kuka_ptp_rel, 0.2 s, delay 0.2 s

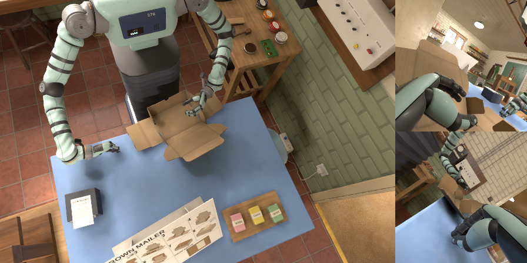R joints 26 46 -19 66 148 -94 -75, 462 -276 876, 15 50 -85, -4 87 50, 0, tips 12 36 104, 18 42 106, 3 40 105. L joints 6 39 -29 110 122 -22 -3, 398 81 959, -2 -98 -21, -97 7 -22, 36, tips 12 -15 104, 18 -64 105, 4 -63 105. Torso joints 307. Base. Camera 869 -131 2031, -30 19 -93, 35 93 8

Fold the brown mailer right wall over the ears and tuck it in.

R: PTP_REL {A1 0.12, A2 2.73, A3 0.03, A4 8.77, A5 -1.94, A6 3.69, A7 6.26}
R: GRIP(5.3)
R: SET_thumb({thumb_x 0.0, thumb_y -9.1, thumb_z 0.9})
R: SET_index({index_x 0.0, index_y 8.7, index_z 0.9})
R: SET_middle({middle_x 0.0, middle_y 8.1, middle_z 0.7})
L: PTP_REL {A1 1.39, A2 2.88, A3 4.40, A4 -0.98, A5 3.65, A6 -9.55, A7 -4.04}
L: GRIP(45.0)
L: SET_thumb({thumb_x 0.0, thumb_y 2.6, thumb_z 0.0})
L: SET_index({index_x 0.0, index_y -2.6, index_z 0.0})
L: SET_middle({middle_x 0.0, middle_y -2.7, middle_z 0.0})
